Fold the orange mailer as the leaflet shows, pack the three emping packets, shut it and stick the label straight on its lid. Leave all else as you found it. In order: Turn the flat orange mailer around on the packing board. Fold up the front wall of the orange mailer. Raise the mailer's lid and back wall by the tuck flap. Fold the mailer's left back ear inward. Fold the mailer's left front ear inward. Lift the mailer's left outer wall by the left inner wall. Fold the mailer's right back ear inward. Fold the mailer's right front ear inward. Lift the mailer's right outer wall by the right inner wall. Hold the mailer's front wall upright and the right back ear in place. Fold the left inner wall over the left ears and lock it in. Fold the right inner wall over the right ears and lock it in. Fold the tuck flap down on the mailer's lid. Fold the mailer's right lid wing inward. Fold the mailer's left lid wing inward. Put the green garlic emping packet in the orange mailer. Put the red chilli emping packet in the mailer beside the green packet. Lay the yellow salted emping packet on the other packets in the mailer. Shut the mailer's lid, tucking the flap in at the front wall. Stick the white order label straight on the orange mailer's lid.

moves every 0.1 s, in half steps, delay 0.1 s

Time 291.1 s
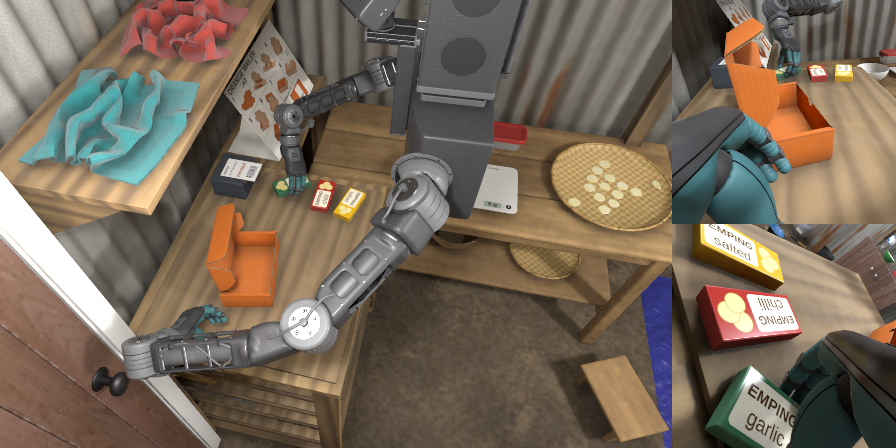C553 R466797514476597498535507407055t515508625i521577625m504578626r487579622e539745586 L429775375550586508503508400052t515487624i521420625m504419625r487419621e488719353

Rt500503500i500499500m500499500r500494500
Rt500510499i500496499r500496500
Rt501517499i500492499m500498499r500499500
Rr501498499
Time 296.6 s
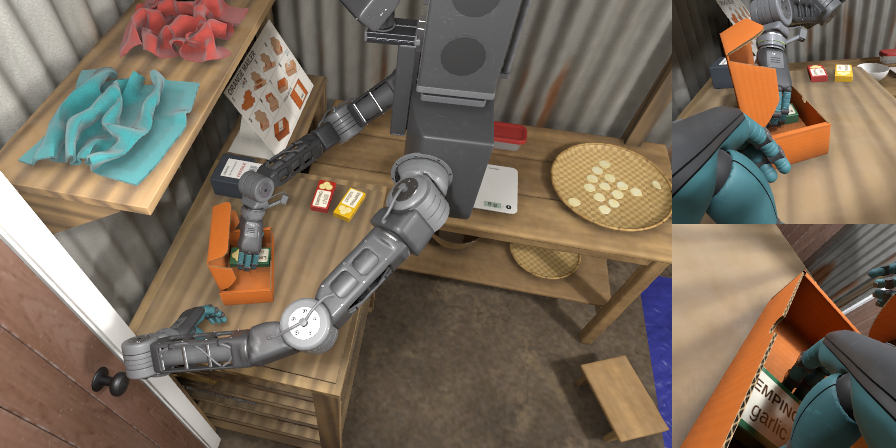C553 R440796444478597507497507400051t515515625i521581625m504582625r487587621e507749532 L429775375550586508503508400052t515487624i521420625m504419625r487419621e488719353

Rt500490499i501506499m500505500
Rt500496500i500502500m500502500
hold
Rt500502500m500499500
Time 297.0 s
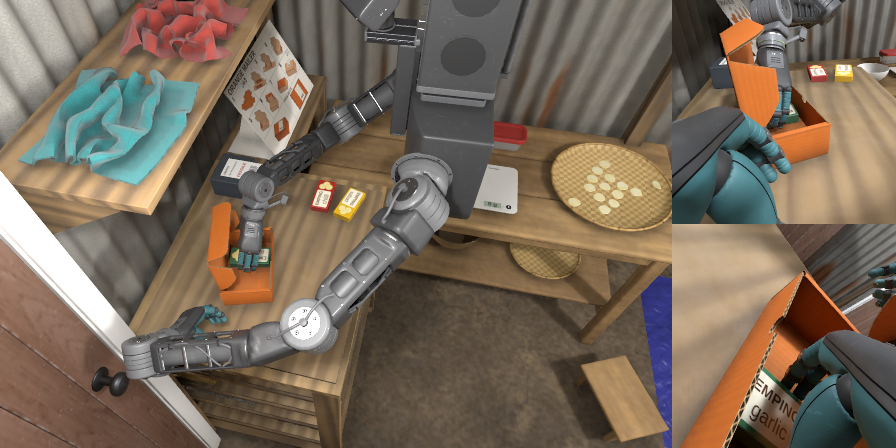C553 R440796444478597507497507400064t515507625i521587625m504586626r487587621e507749532 L429775375550586508503508400052t515487624i521420625m504419625r487419621e488719353

Ri500499500
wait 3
R504500500t500505500i500495500m500495500r500495500
R510500503
Rt500505500i500495500m500495500r500495500
Rt500504500i500495500m500495500r500495500
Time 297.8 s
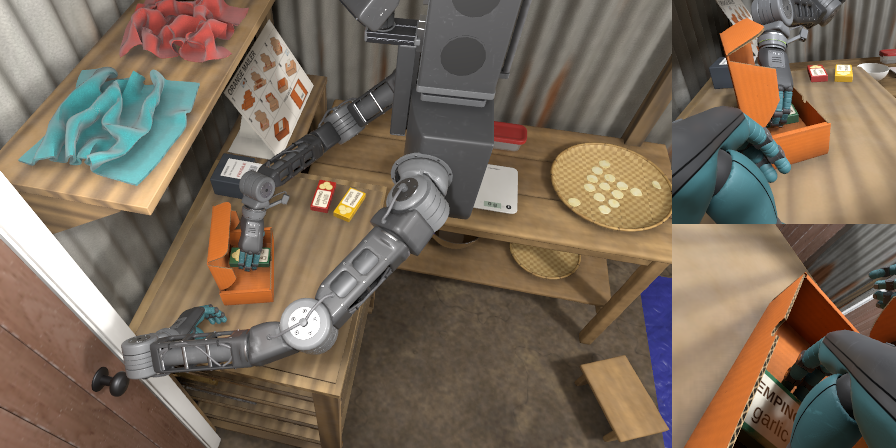C553 R441796444478597507497506400055t515512624i521582625m504582626r488582622e508750533 L429775375550586508503508400052t515487624i521420625m504419625r487419621e488719353

Rt499500500i500499500m500499500r500494500
Rt500506500i500498500m500499500
Rt500513499i500495500m500498499r500499500
Rt501516498i500493499m500496499r500499500
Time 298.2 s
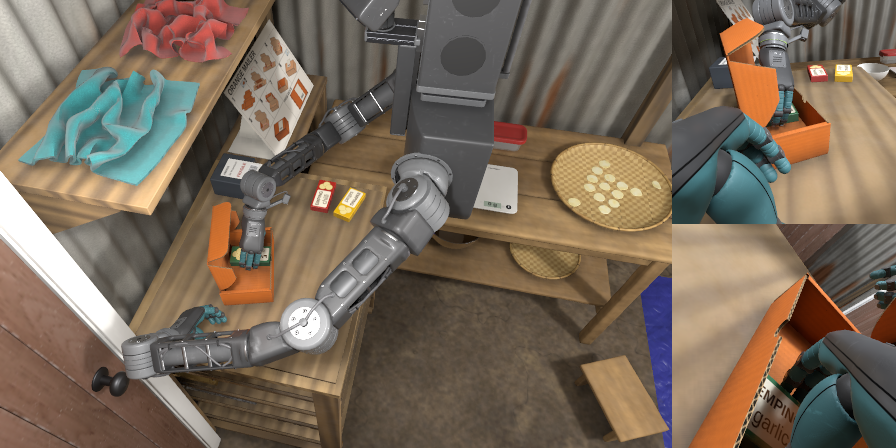C553 R441796444478597507497506400053t515512625i521580625m504580626r487579622e508750533 L429775375550586508503508400052t515487624i521420625m504419625r487419621e488719353

hold
Rt500515498i500491499m500495499
Rm500494499
R496500502500498500500
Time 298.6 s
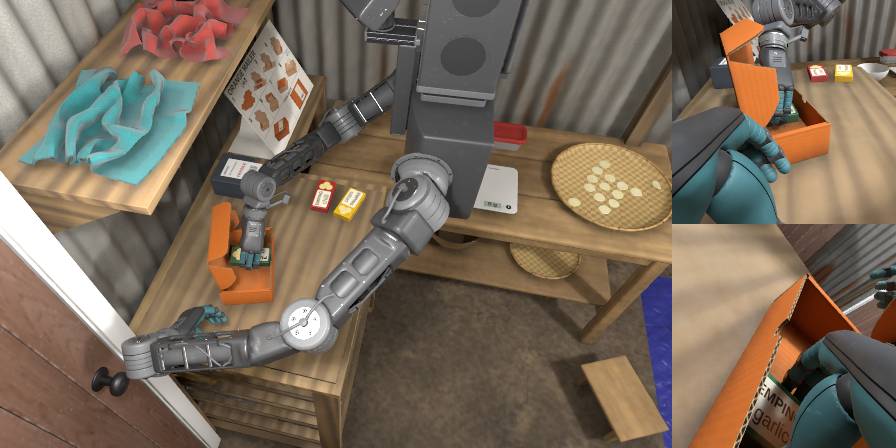C553 R441796444477597507497506400051t516514624i521580625m504580625r487580622e508750533 L429775375550586508503508400052t515487624i521420625m504419625r487419621e488719353

R495500504500494500500
R493498508500492500500
R493498508500492500500
R493498508500492500500
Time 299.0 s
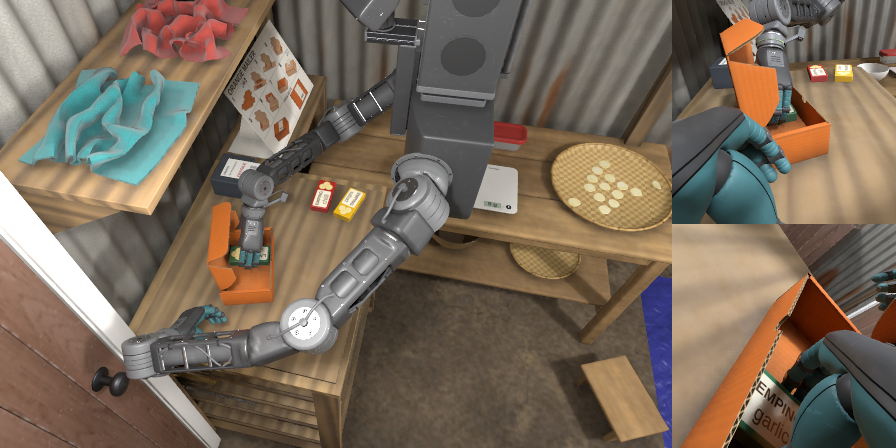C553 R440796446477597506502507400051t516514624i521580625m504580625r487580622e507749533 L429775375550586508503508400052t515487624i521420625m504419625r487419621e488719353

R495500504500492500500
R496500502
hold
R499500502
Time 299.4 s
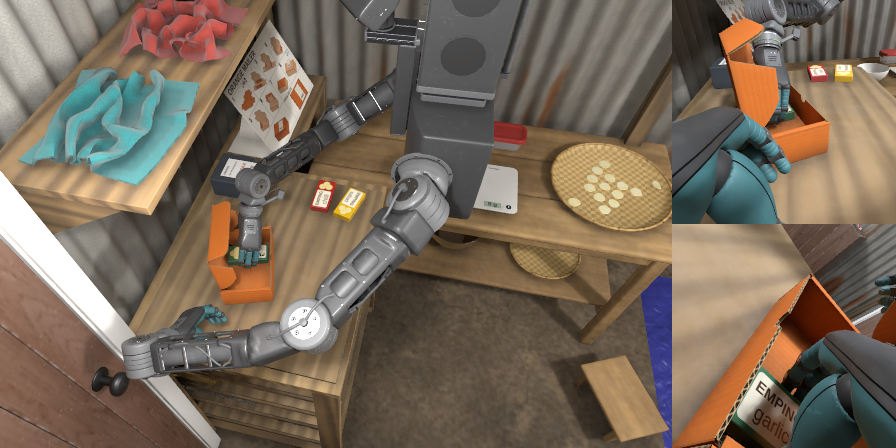C553 R439796446477597505506507400051t516514624i521580625m504580625r487580622e506748533 L429775375550586508503508400052t515487624i521420625m504419625r487419621e488719353

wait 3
Rt499507500i500496500m500498500r500499500
Rt501500500i500499500m500499500r500499500
Rt500498500i500502500m500502500r500502500
Rt500496500i500504500m500504500r500505500
Rt499496500i500506500m500506500r500506500
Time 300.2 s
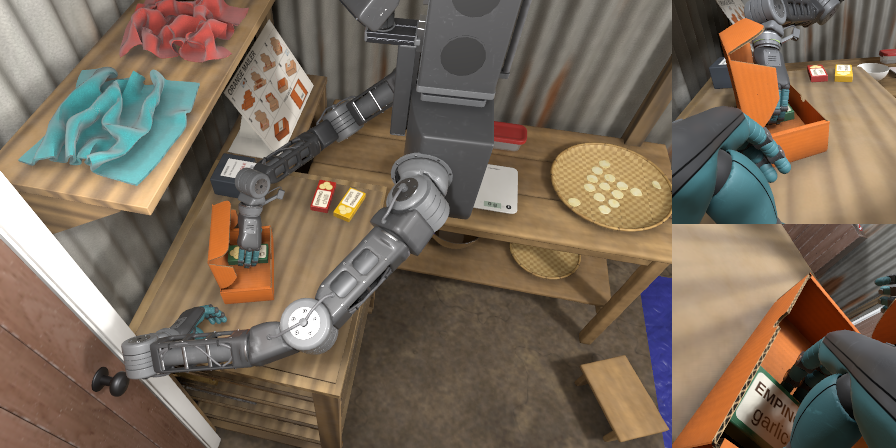C553 R439796446477597505506507400056t516511625i521582625m504582625r487582622e506748533 L429775375550586508503508400052t515487624i521420625m504419625r487419621e488719353

Rt499496500i500504500m500504500
Rt499497500
hold
hold
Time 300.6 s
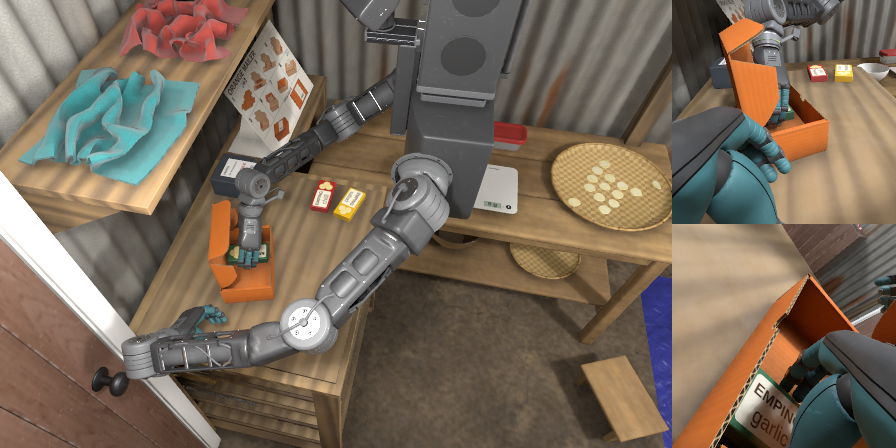C553 R439796446477597505506507400063t515508625i521586625m504586625r487586622e506748533 L429775375550586508503508400052t515487624i521420625m504419625r487419621e488719353

hold
R500480500t499495499i500503500m500503500r500504500
R501458498t499494499
R503432499
R510424503500504500500
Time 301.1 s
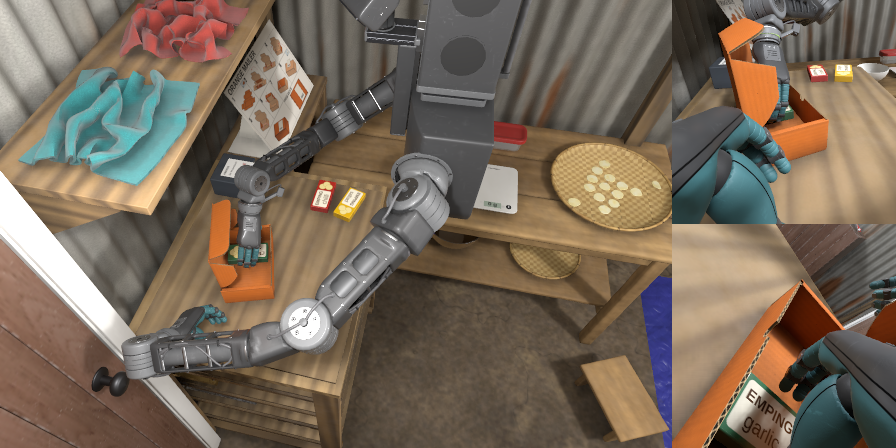C553 R439792446477597505506507400069t515504624i521588625m504588625r487589622e505747534 L429775375550586508503508400052t515487624i521420625m504419625r487419621e488719353

R529442522499524502500t501500500
R546470544498548503500t501502501
R560492559497562505500t501503501
R561496562494564506500
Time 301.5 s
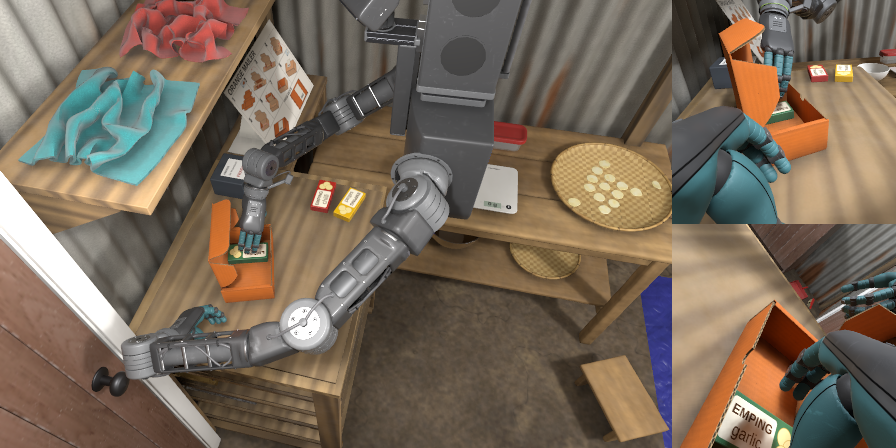C553 R446779453476597509482505402071t515503624i521589625m504589625r487590622e511751546 L429775375550586508503508400052t515487624i521420625m504419625r487419621e488719353

R561500562495566504500t500501500
R561502562495566504500
R561504562495566504500
R560508564495566504500
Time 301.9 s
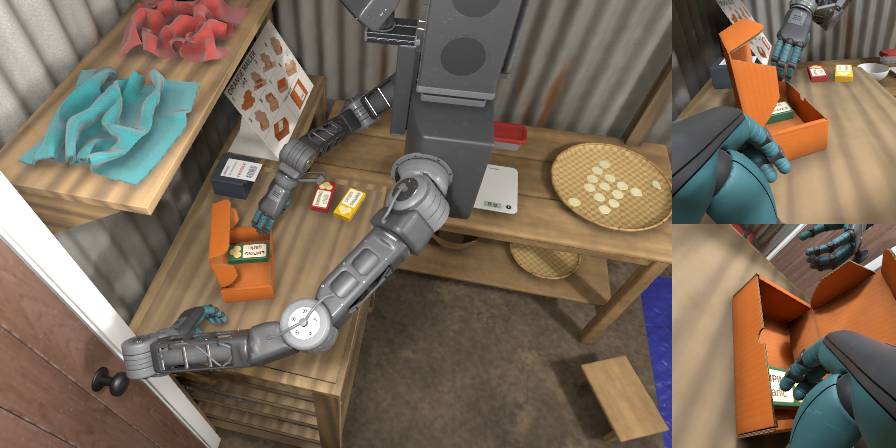C553 R459779466479596516439499421069t515505625i521589625m504589625r487590622e526760555 L429775375550586508503508400052t515487624i521420625m504419625r487419621e488719353

R558510563496566502500
R559512561498564503500
R559514561498566503500
R560514564499566502500
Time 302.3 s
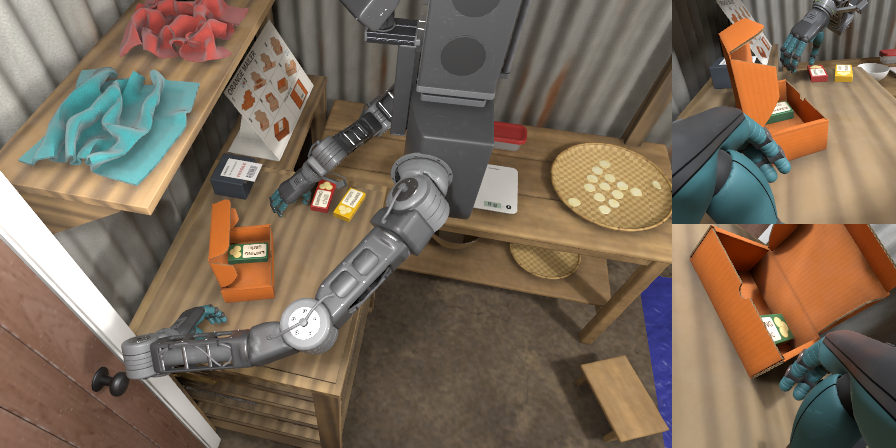C553 R472781480485597521409495458069t515505625i521589625m504589625r487590622e542766557 L429775375550586508503508400052t515487624i521420625m504419625r487419621e488719353

R560514564499566502500
R558514563499564502500
R553512555499558502500
R544510547501548503500
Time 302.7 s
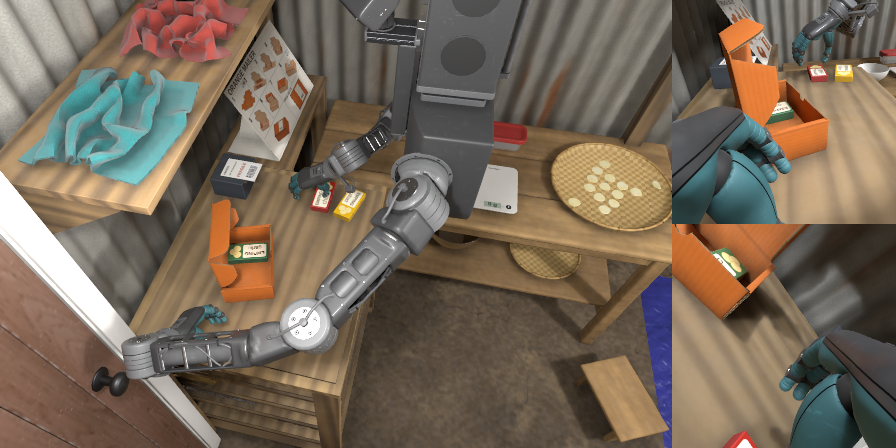C553 R483783492492597523400492499069t515505625i521589625m504589625r487590622e552769556 L429775375550586508503508400052t515487624i521420625m504419625r487419621e488719353

R526508527502530501500e532508489
hold
R500502500
hold
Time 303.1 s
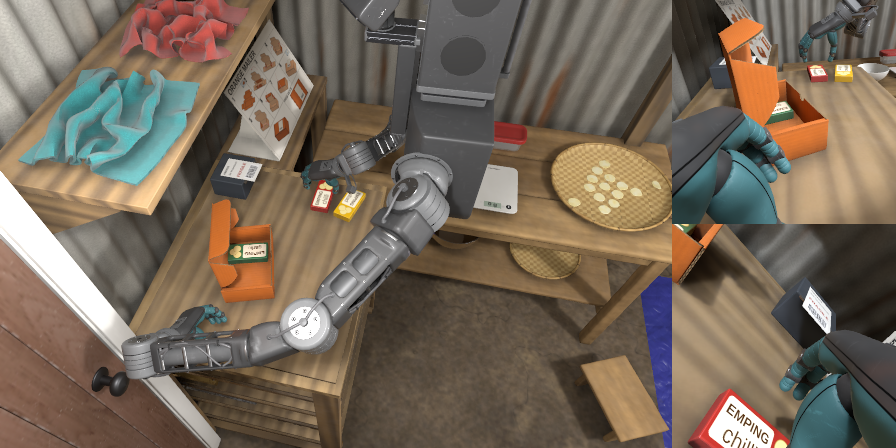C553 R489784498497597524403491522069t515505625i521589625m504589625r487590622e559771555 L429775375550586508503508400052t515487624i521420625m504419625r487419621e488719353

R500506500
R501532503
R503560507
R503560507
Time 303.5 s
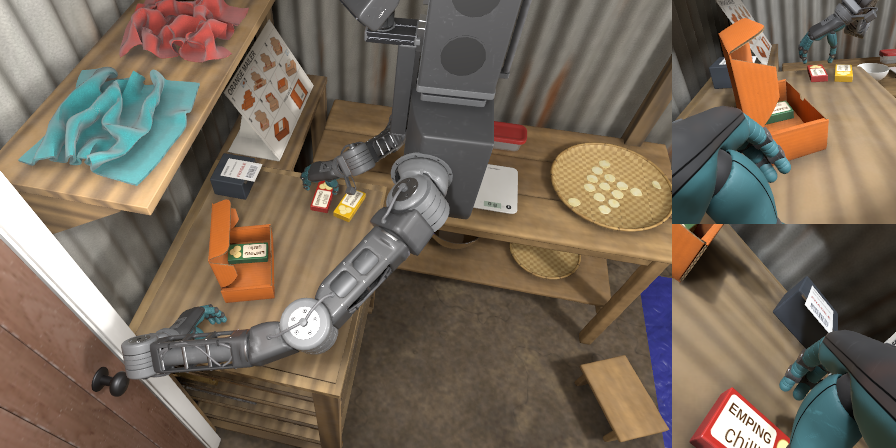C553 R489787498497597524403491522069t515505625i521589625m504589625r487590622e560771555 L429775375550586508503507400052t515487624i521420625m504419625r487419621e488719353

R501544503
R500528500
R502520501
hold
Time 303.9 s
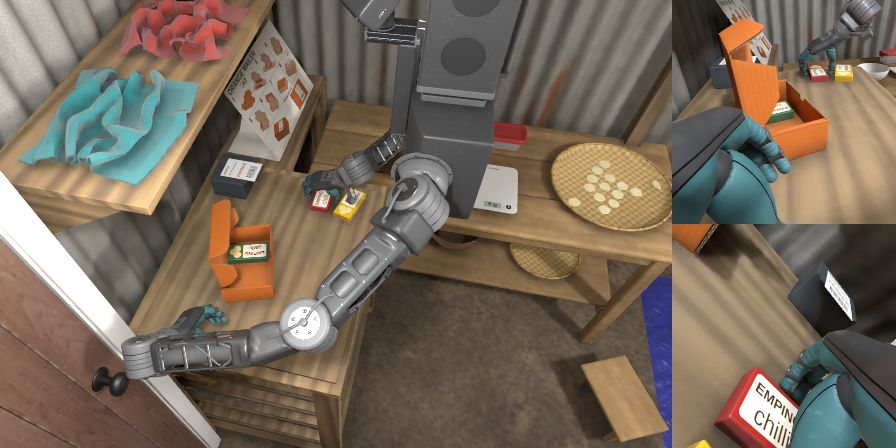C553 R489797499497597524403491522069t515504624i521589625m504589625r487590622e564770557 L429775375550586508503508400052t515487624i521420625m504419625r487419621e488719353

R501510503
hold
hold
Rt501506500i500495500m500495500r500496500
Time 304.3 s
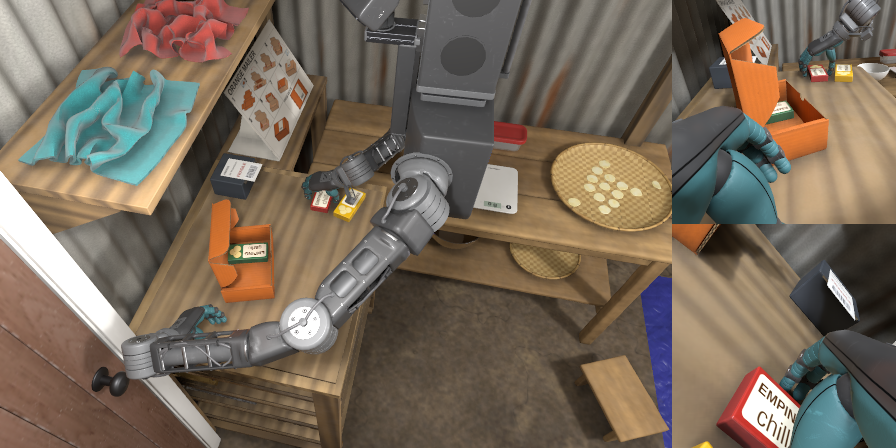C553 R489797499498597523403492522070t514504624i521589625m504589625r487590622e564770557 L429775375550586508503508400052t515487624i521420625m504419625r487419621e488719353

hold
R503510502501500503500i500495500m500495500r500496500
Rt501507501i500495500m500495500r500495500
Ri500495500m500495500r500495500
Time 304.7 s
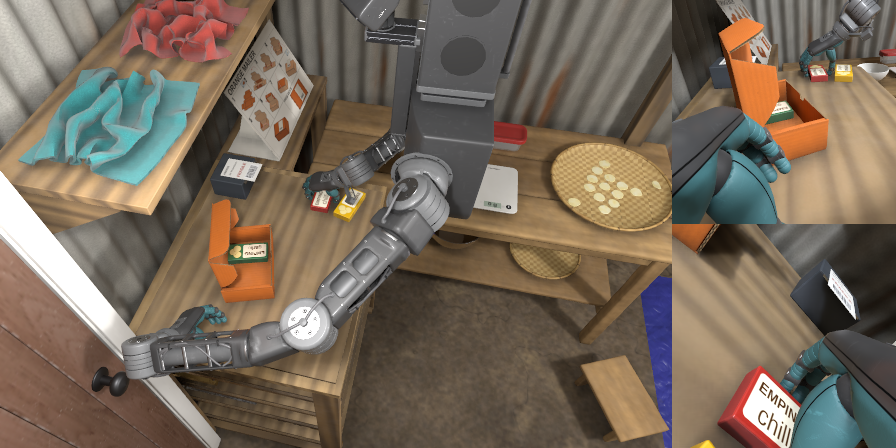C553 R489797499498597523403493522063t513505624i521583625m504583625r487585622e564770557 L429775375550586508503508400052t515487624i521420625m504419625r487419621e488719353

Ri500495500m500495500r500495500
Rt502506500i500495500m500495500r500495500
Rt502505500i500495500m500495500r500495500
Rt502506500i500495500m500495500r500495500
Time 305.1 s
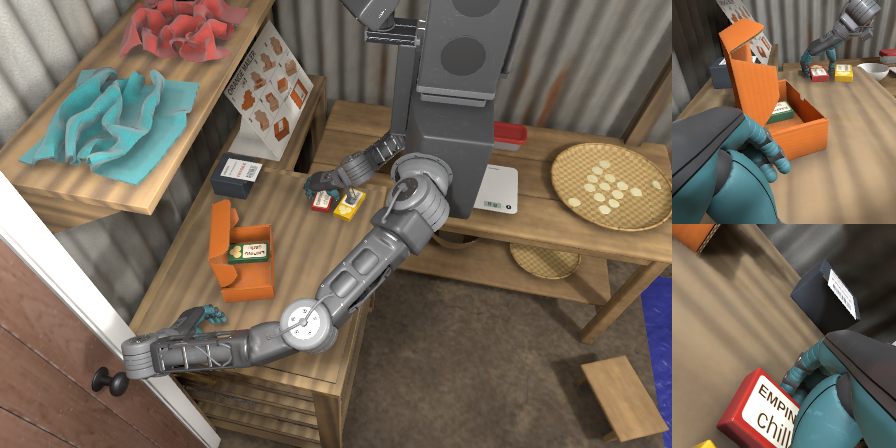C553 R489797499498597523403493522057t513505624i521578625m504578626r487579622e564770557 L429775375550586508503508400052t515487624i521420625m504419625r487419621e488719353

Rt502507501i500495500m500494500r500495500
Rt502503501i500499500m500499500r500493500
Rt502509500i500498499m500499499
Rt502515500i500495499m501498499r500498499
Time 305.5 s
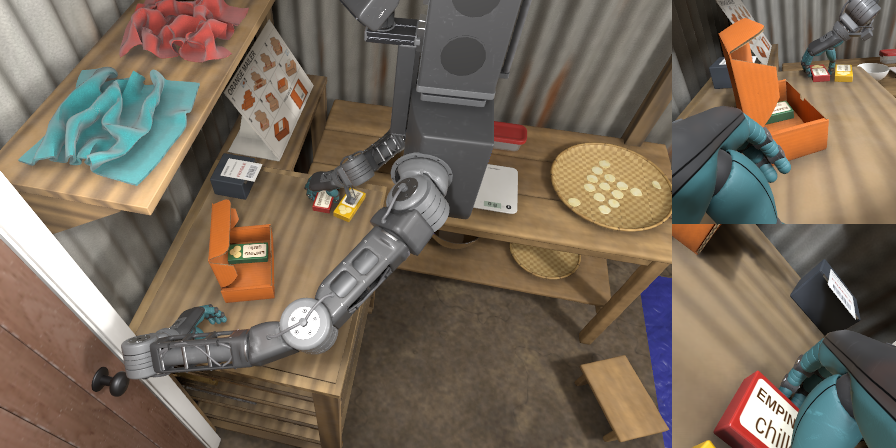C553 R489797499498597523403493522054t513505624i521573625m504573626r487572622e564770557 L429775375550586508503508400052t515487624i521420625m504419625r487419621e488719353

Rt502519499i500493498m501496498r501497499
Ri500494499m500497499r501498499
Ri500494499m500497499
Rt502519499
R500508504
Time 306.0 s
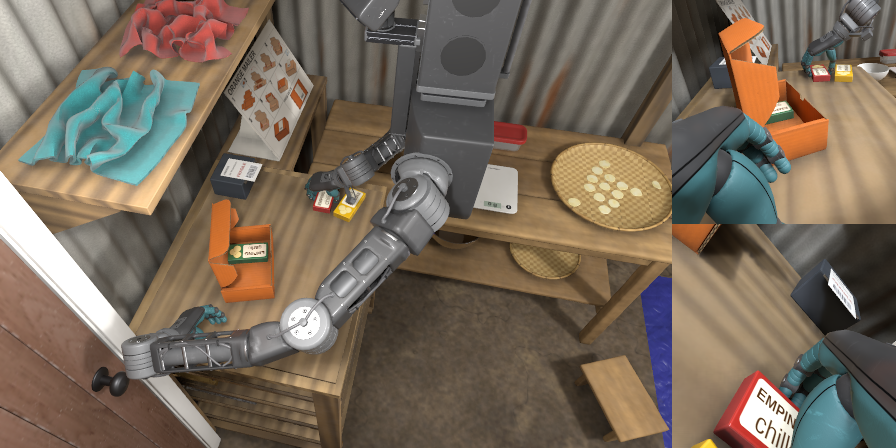C553 R489797499498597523403493522052t513506624i521572625m504573625r488573622e564770557 L429775375550586508503507400052t515487624i521420625m504419625r487419621e488719353

Rr500498500
R500506504i499493499
R500490504
R497474498502496504500
R478466471502476504500e467498501
R460468441502454504500e446496501
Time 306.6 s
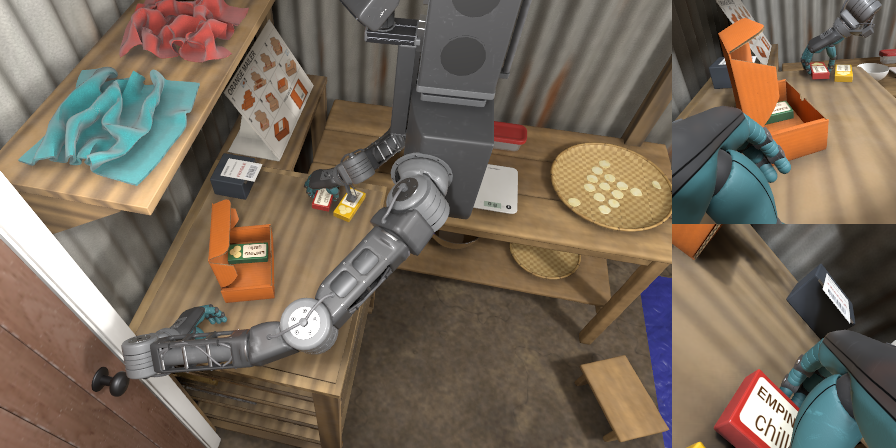C553 R488793497495597524402491516051t514507624i521573625m504573625r488573622e561770557 L429775375550586508503508400052t515487624i521420625m504419625r487419621e488719353

R447468424502440504500e436492499
R447466417501434503500e432490497
R443466415502432504500e428486496
R442466417502432504500e424480494
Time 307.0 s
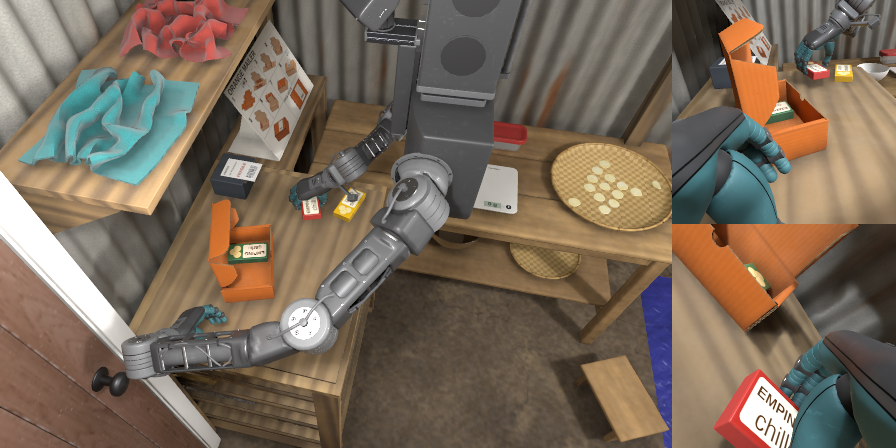C553 R476786480482596521405489470051t515507624i521573625m504573625r488573622e546768556 L429775375550586508503507400052t515487624i521420625m504419625r487419621e488719353

R442466417502432504500e421474492
R441468416501432503500
R442474414502432501500t499517499m500496500r500497499
R442480414501432498500
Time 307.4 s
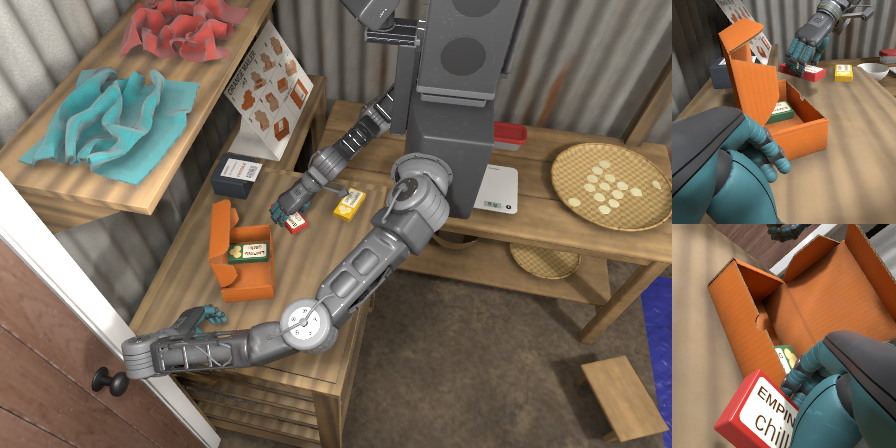C553 R464780462472595512431489428051t514507624i521573625m504573625r487573622e529762553 L429775375550586508503507400052t515487624i521420625m504419625r487419621e488719353

R441486416500432496500
R441490416501432494500
R439492415500432493500
R439494415497432493500
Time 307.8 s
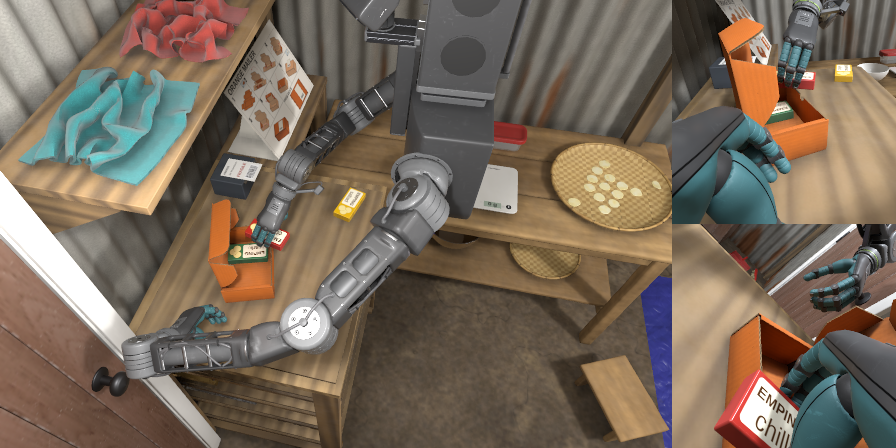C553 R453778446472596502467493406051t514507624i521573625m504573626r487573622e515754548 L429775375550586508503507400052t515487624i521420625m504419625r487419621e488719353

R443494420497434493500
R451500426496442495500e437430423
R469520454497464498500e458444454
R486546485498488499500e479468488
